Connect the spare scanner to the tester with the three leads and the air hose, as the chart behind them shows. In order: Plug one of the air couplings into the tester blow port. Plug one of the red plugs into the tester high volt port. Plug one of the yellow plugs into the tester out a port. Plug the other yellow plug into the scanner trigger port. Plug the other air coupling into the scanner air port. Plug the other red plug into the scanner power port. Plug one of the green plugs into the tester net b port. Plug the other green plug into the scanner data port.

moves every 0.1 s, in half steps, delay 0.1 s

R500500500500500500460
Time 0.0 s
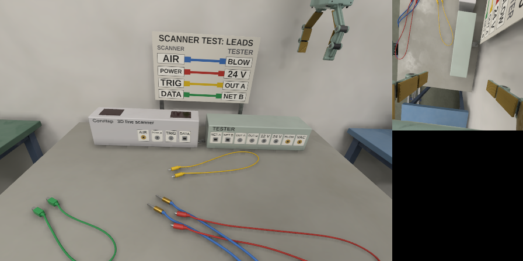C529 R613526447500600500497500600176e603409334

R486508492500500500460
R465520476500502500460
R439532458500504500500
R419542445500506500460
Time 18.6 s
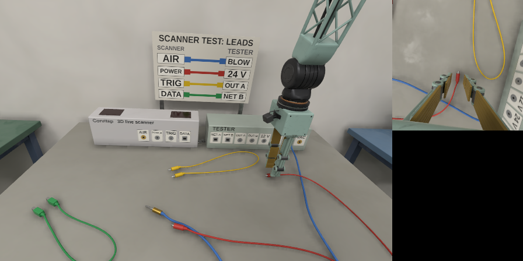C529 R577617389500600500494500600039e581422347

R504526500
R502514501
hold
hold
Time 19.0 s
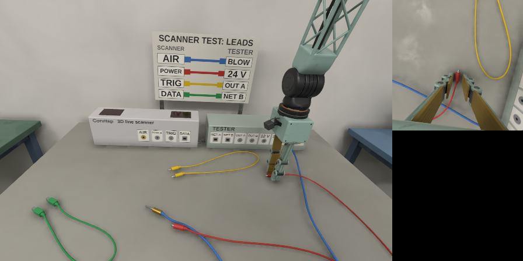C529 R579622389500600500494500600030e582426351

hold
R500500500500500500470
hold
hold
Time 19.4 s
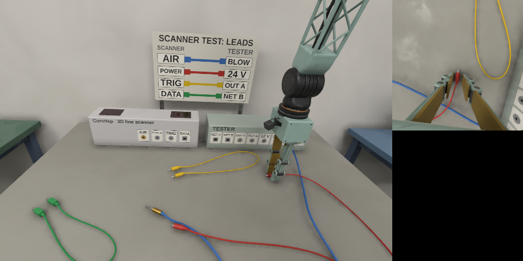C529 R579622389500600500494500600024e582426351

hold
hold
hold
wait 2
R500476500
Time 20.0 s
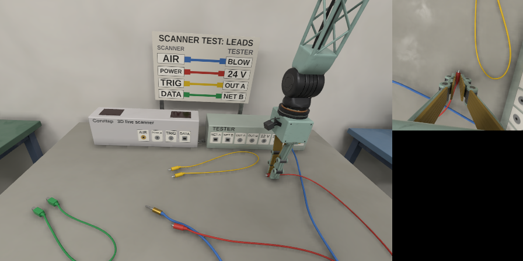C529 R579622389500600500494500600012e582426351

R502450501500504500500
R507432504500528500500
R513434513500554500500
R521446520497564501500
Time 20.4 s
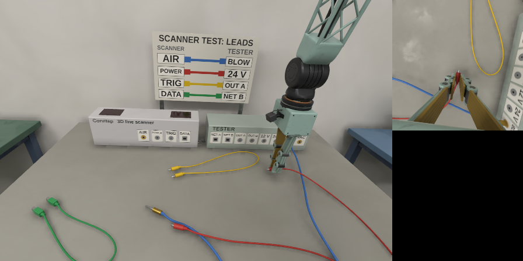C529 R579614389500600501502499600012e583420345

R525460525497566501500
R529480529498566499500
R532488532500566500500
R533496534501566498500
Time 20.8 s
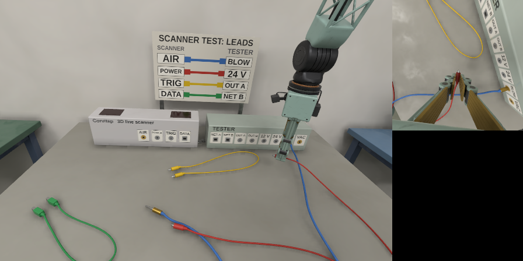C529 R584604394500600499550501587012e588415341

R532500532501566498500
R532504536501566498500
R530508539501566498500
R526512546501564498500
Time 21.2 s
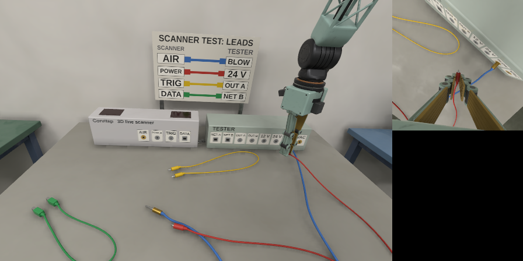C529 R592604403499600499589501546012e594418344

R521518553501562498500
R511530566503550499500
R501536575503532499500
R499526567503516499500
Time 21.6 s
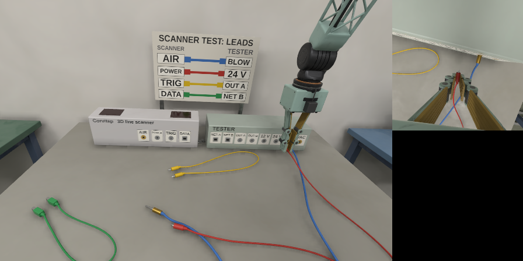C529 R596608413499600499600501509012e596424350

R499512551
R498502527
hold
hold
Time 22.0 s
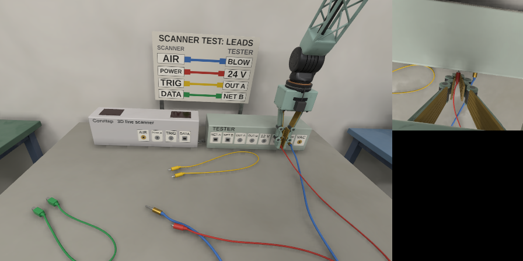C529 R596612424500600499600500502012e595431356

R500498500
hold
hold
R499500502
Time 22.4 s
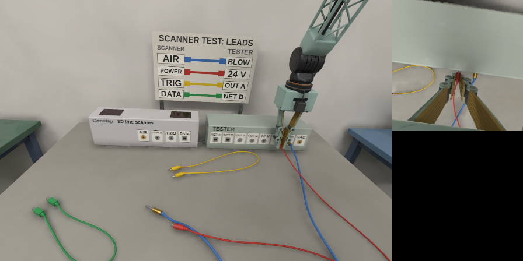C529 R596612424500600500600500502012e595431356

R499498506
R499498509
R500500512
R500502512
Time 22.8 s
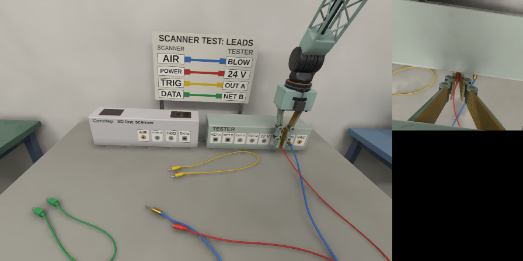C529 R595611426500600500600500503012e595432357

R499500509
R498500511
R500500512
R501500514
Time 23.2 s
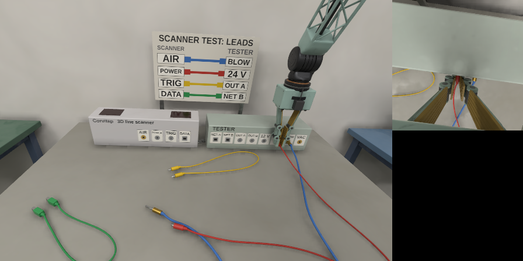C529 R595612427500600499600500502012e595432357

R499500516
R498500518
R499500521
R499500521
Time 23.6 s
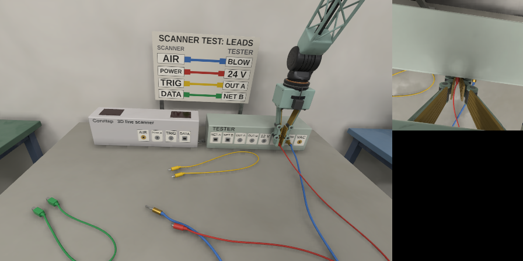C529 R595611428500600498600500502012e595433358

hold
R501500514
R500500507
hold
